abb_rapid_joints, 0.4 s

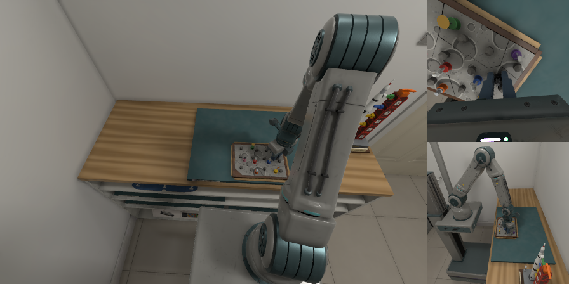R joints 6 36 -6 128 12 17 -57, 441 -71 46, 0 1 -100, 57 -82 -1, 14. Torso joints 535. Base. Camera -5 157 756, 57 6 -82, 10 -99 0
MoveAbsJ [5.9,35.5,-5.7,127.8,12.4,17.3,-57.2], vmax, fine, tool0;
g_MoveTo 13.6;
Set_torso [535.1];
Set_base [0.0,0.0,0.0];

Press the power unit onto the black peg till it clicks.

MoveAbsJ [5.9,35.6,-5.6,127.8,12.3,17.2,-57.3], vmax, fine, tool0;
g_MoveTo 24.5;
